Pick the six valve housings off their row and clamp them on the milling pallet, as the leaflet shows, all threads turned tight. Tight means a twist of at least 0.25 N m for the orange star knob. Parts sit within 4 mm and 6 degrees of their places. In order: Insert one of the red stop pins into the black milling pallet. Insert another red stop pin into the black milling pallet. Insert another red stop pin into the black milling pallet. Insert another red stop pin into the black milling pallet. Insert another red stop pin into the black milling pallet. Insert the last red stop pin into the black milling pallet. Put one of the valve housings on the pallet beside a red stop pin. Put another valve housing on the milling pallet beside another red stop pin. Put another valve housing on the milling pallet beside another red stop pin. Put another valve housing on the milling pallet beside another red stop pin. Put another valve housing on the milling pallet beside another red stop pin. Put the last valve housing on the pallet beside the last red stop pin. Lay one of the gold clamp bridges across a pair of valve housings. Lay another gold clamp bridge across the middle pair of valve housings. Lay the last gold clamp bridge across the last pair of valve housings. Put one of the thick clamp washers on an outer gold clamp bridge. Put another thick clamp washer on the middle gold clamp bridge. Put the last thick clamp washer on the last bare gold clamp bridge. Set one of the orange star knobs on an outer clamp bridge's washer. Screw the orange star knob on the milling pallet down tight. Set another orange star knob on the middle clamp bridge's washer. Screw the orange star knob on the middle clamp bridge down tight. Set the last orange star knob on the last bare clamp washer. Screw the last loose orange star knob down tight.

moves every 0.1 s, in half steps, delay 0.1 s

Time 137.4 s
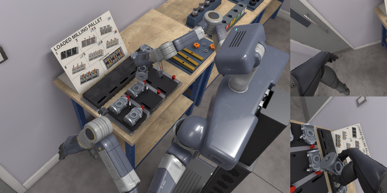C554 R506760481504594534401500512049t515515624i523579625m506578625r490542556l478541551e590709515 L447736354507599487596490476096t515512623i521394624m504394625r487393622l472396602e504718293

R526528450500536500500t502542486r500501500e431508479
R526528450500536500500e427504473
R527528453500538500500e427506466
R528528451498536499500e430522461
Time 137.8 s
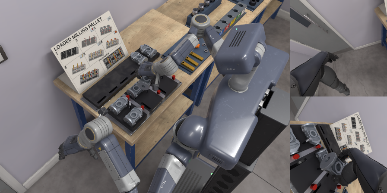C554 R512766471513594532408499538049t514515624i523578625m506578625r490543556l478541551e575711511 L447736354507599487596490476096t515512623i521394624m504394625r487393622l472396602e504718293

R525528452498536499500e432508460
R526532455500534500500e433492454
R519542467500526500500e448482460
R512554481500514500500e464482472
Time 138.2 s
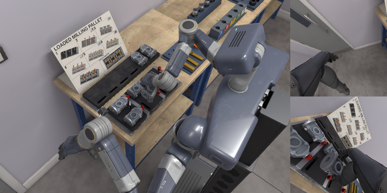C554 R517774460520594528420500560049t514515624i523578625m506578625r490543556l478541551e560712502 L447736354507599487596490476096t515512623i521394624m504394625r487393622l472396602e504718293

R507550494500506500500e479494482
R504540500e489508491
R503522499
R503504499
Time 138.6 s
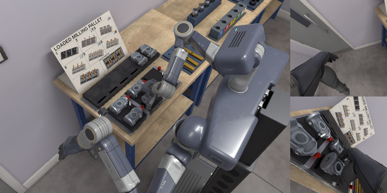C554 R518785459522594527423500564049t514515624i523578625m506578625r490543556l478541551e555711497 L447736354507599487596490476096t515512623i521394624m504394625r487393622l472396602e504718293

hold
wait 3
R502498501
R503498503
R504498502t504542486
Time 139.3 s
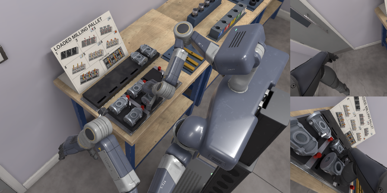C554 R518785459522594527423500564049t514515624i523578625m506578625r490543556l478541551e554712497 L447736354507599487596490476096t515512623i521394624m504394625r487393622l472396602e504718293

hold
hold
hold
R502506501
R502514501500502500500
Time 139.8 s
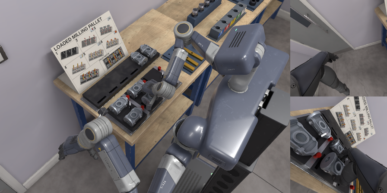C554 R518785459522594527423500564049t514515624i523578625m506578625r490543556l478541551e555712497 L447736354507599487596490476096t515512623i521394624m504394625r487393622l472396602e504718293

R502518501
R502518501
R503520499
R503520499
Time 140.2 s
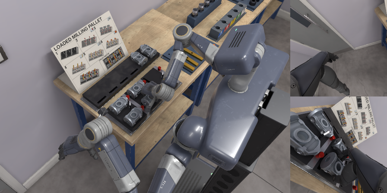C554 R518789459522594526424500565049t514515624i523578625m506578625r490543556l478541551e554714497 L447736354507599487596490476096t515512623i521394624m504394625r487393622l472396602e504718293

R502512501
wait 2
R504500502t503533491i499483497m500483496
Rt501512498i500494499m500494499
Rt500499500i500501500m500501500
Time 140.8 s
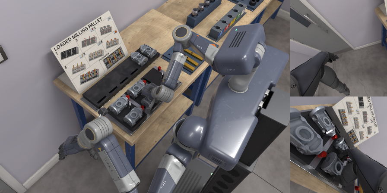C554 R518792459522594526424500565049t514515624i523578625m506579625r490543556l478541551e554716497 L447736354507599487596490476096t515512623i521394624m504394625r487393622l472396602e504718293

Rt500498500i500502500m500502500
Rt500498500i500503500m500503500
R504496500t500497500i500504500m500504500
R503478499t500488499i500511500m500512500r500498504l500499503
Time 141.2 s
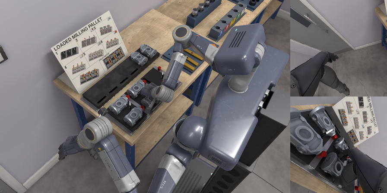C554 R518792459522594526424500565055t514511624i524581625m506582625r490543556l478541551e554716497 L447736354507599487596490476096t515512623i521394624m504394625r487393622l472396602e504718293

R502456501t501489500i500510500m500512500r500499503e501468503
R502438501t501494500i500506500m500507500r500498506l501498506
R503432503500498500500m499500500r500500504l501499503
R499442523500486500500t500501500m500498500r500500504
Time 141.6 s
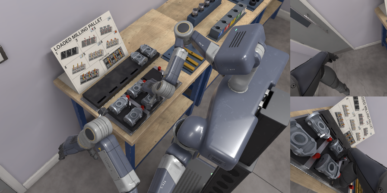C554 R518782459522594526424500565076t515501624i524592625m506593625r490541561l478539556e555711497 L447736354507599487596490476096t515512623i521394624m504394625r487393622l472396602e504718293

R494456545500474500500r500500502l500500502
R491472557500468500500r500500502
R490484563500464500500r500500502e582464546
R491492566500462500500l500500502e590468543
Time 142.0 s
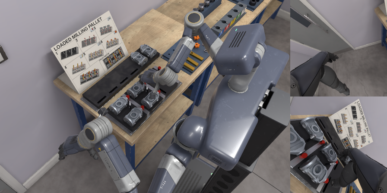C554 R515773469517594530412500548075t515502624i524592625m506591625r490541564l478539558e566703505 L447736354507599487596490476096t515512623i521394624m504394625r487393622l472396602e504718293

R489494565499462502500r500499501e592476535
R489496565499462502500r500499501l501500501e590482528
R489498565500462500500e586486522
R489500565500462500500e577486514
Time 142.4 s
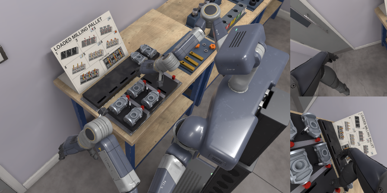C554 R512772484508594534402500521075t515502624i524592625m506591625r490540566l479539559e585697513 L447736354507599487596490476096t515512623i521394624m504394625r487393622l472396602e504718293

R489502565499462502500e575504513
R491504566499462502500e570516510
R491506566499462502500e553506503
R489506565500462500500e542506503
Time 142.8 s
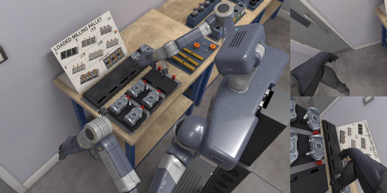C554 R509773498498594534400500493075t515502624i524592625m506591625r490540566l479539559e601697515 L447736354507599487596490476096t515512623i521394624m504394625r487393622l472396602e504718293

R489506565500462500500e525512502
R488508562500464500500e520522504
R489510561501466503500e515552506
R489510561499464502500e517588507
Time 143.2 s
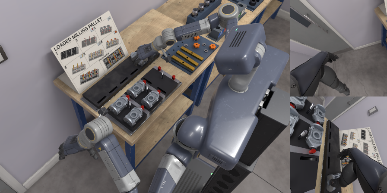C554 R506775512489594532406501466075t515502624i524592625m506591625r490540566l479539559e608699516 L447736354507599487596490476096t515512623i521394624m504394625r487393622l472396602e504718293

R490514563500462500500e503598503
R490518563500460500500
R488518562502460501500
R488518562502462501500
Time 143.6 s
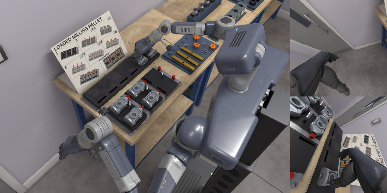C554 R503779526480594527419500441075t515502624i524592625m506591625r490540566l479539559e609718517 L447736354507599487596490476096t515512623i521394624m504394625r487393622l472396602e504718293

R490520559502466501500
R493524543502474501500
R496530524502486501500
R500524511502494501500
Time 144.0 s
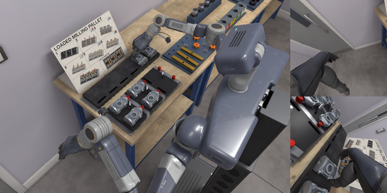C554 R500784537474594522434499425075t515502624i524592625m506591625r490540566l479539559e598726515 L447736354507599487596490476096t515512623i521394624m504394625r487393622l472396602e504718293

R503508503
hold
hold
R503510499t500503500i500498500m500498500
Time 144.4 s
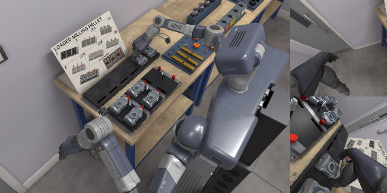C554 R500786538473594522435500424075t515502624i524592625m506591625r490540566l479539559e596728514 L447736354507599487596490476096t515512623i521394624m504394625r487393622l472396602e504718293

R503520499t500506500i500495500m500495500e489506500
R500528500t500506500i500495500m500495500e488506497
R502528501500500500500t500506500i500495500m500495500
R503524499t500505500i500495500m500495500
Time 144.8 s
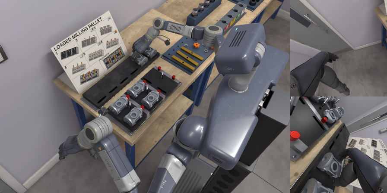C554 R500791538474594522435500424064t515507624i524587625m506587625r490540566l479539559e596729514 L447736354507599487596490476096t515512623i521394624m504394625r487393622l472396602e504718293

R503516499t500505500i500495500m500495500
Rt500504500i500495500m500495500
R503500499t500504500i500495500m499500500
Rt500504500i500495500m500501500
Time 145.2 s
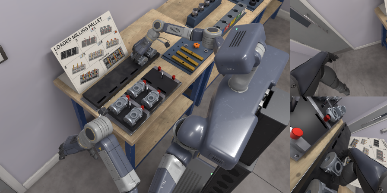C554 R500794538474594522435500424054t515513624i524581625m506582625r490540566l479539559e595732513 L447736354507599487596490476096t515512623i521394624m504394625r487393622l472396602e504718293

Rt500508500i500497500m500496499
Rt502524496i499489499m500487497r500500497l500500498
Rt503538490i498481497m499480495
Rt504541487i498478496m499480495r500500497l501500497
Rt504542486i498476495m499478494r500500497
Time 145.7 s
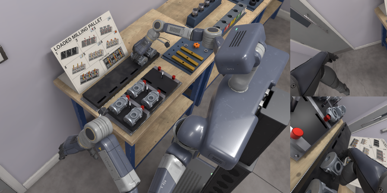C554 R500794538474594522435500424049t515516624i523580625m506580625r490540564l479539558e595732513 L447736354507599487596490476096t515512623i521394624m504394625r487393622l472396602e504718293

Rr500500497l501501498
Rr500500497l500500498
Rr500500497l500500498
hold
Rr500501497l500501498
hold
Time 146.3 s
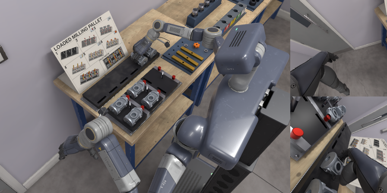C554 R500794538474594522435500424049t515516625i523579625m506579625r490540558l479540553e595731513 L447736354507599487596490476096t515512623i521394624m504394625r487393622l472396602e504718293

R501500498
Rr500501499l500501499
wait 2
Rr499501499l500501499e494510498
R502498496e494528493
Re494538489
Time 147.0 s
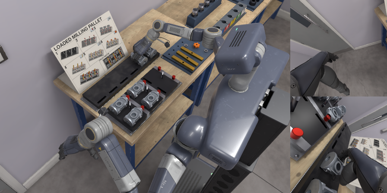C554 R500794538474594523435500424049t515516625i523579625m506579625r490542556l478542551e595732513 L447736354507599487596490476096t515512623i521394624m504394625r487393622l472396602e504718293

R501500498e491538485
Re487538484
Re486538481
Re485536480
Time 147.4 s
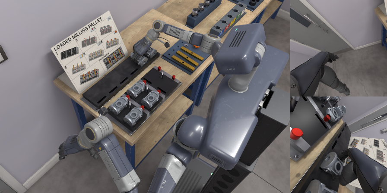C554 R500794537474594522435500424049t515516625i523579625m506579625r490542556l478542551e594740510 L447736354507599487596490476096t515512623i521394624m504394625r487393622l472396602e504718293

Re483532479
Re481532479
Re477532477
Re476528479
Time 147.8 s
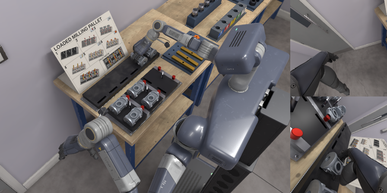C554 R500794538474594522435500424049t515516625i523579625m506579625r490542556l478542551e591748506 L447736354507599487596490476096t515512623i521394624m504394625r487393622l472396602e504718293

Re475522478
Re473520477
Re473520477
Re471518477
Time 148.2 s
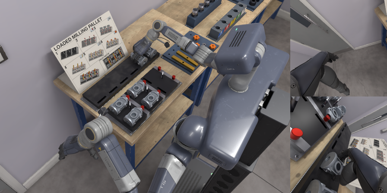C554 R500794537474594522435500424049t515516625i523579625m506579625r490542556l478542551e586754501 L447736354507599487596490476096t515512623i521394624m504394625r487393622l472396602e504718293

R503496499e472514479
R503482499e481504489
R503464499e492494503
R503438497500504500500
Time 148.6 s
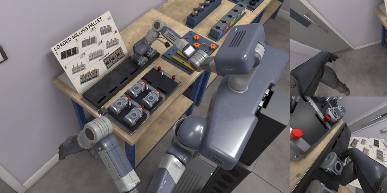C554 R500793537474594522435500424049t515516625i523579625m506579625r490542556l478542551e581757496 L447736354507599487596490476096t515512623i521394624m504394625r487393622l472396602e504718293

R506418492500510500500
R510404482500522500500
R516402474500530500500
R518414469500534500500
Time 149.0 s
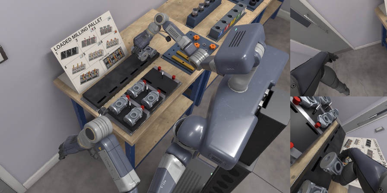C554 R501777536476594524429500430049t515516625i523579625m506579625r490542556l478542551e582756498 L447736354507599487596490476096t515512623i521394624m504394625r487393622l472396602e504718293

R518432469500536500500
R517452470500538500500
R517468470500538500500t502542485m500479494r500501500
R515482470498536499500
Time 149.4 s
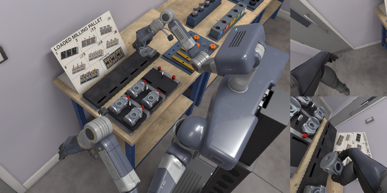C554 R505762530483594531413500451049t515516625i523579625m506579625r490542556l478542551e584759496 L447736354507599487596490476096t515512623i521394624m504394625r487393622l472396602e504718293

R515490470500536500500
R517496470500536500500
R517500470499536502500
R517506470500536500500
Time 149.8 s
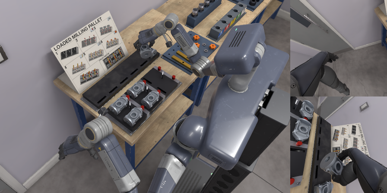C554 R508760523492594534403500477049t514516624i523579626m507580625r490543556l478542551e586765491 L447736354507599487596490476096t515512623i521394624m504394625r487393622l472396602e504718293

R517514470500536500500
R517520470500536500500
R517526470500536500500
R517528470500536500500
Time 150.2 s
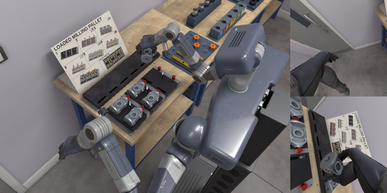C554 R512763517501594534400500505049t514516624i523579626m507580625r490543556l478542551e587770485 L447736354507599487596490476096t515512623i521394624m504394625r487393622l472396602e504718293

R517528470500536500500t505542485
R518528473500538500500
R516528472500538500500
R516528472500536500500
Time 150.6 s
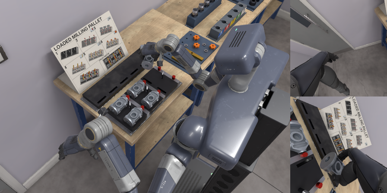C554 R516770511511594533406500533049t515516624i523579626m507579625r490543556l478542551e588776477 L447736354507599487596490476096t515512623i521394624m504394625r487393622l472396602e504718293

R516530472498534499500
R516532474500534500500
R514534478500530500500
R511536485500520500500
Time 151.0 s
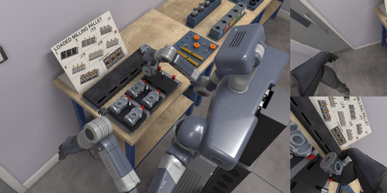C554 R519777504519594528418499557049t515516624i523579626m507579625r490543556l478542551e589779470 L447736354507599487596490476096t515512623i521394624m504394625r487393622l472396602e504718293

R507534494
R504520500
hold
R503498499
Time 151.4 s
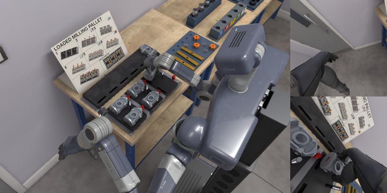C554 R520784502522594527423499564049t515516624i523579626m507579625r490543556l478542551e592782465 L447736354507599487596490476096t515512623i521394624m504394625r487393622l472396602e504718293

R503498499
hold
hold
hold
R504498502500502500500
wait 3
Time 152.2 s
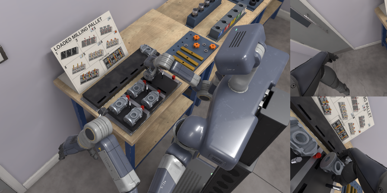C554 R520785503522594527424500565049t515516624i523579626m507579625r490543556l478542551e592782465 L447736354507599487596490476096t515512623i521394624m504394625r487393622l472396602e504718293

R504504502e507500505
R504514502500498500500
R504518502
R503518499
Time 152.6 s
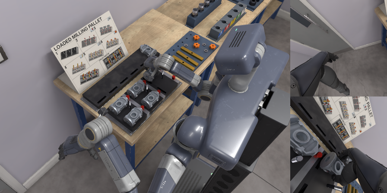C554 R521787503522594527423500564049t515516624i523579625m507579625r490543556l478542551e593782465 L447736354507599487596490476096t515512623i521394624m504394625r487393622l472396602e504718293

R503520499
R502520501
hold
R503500499
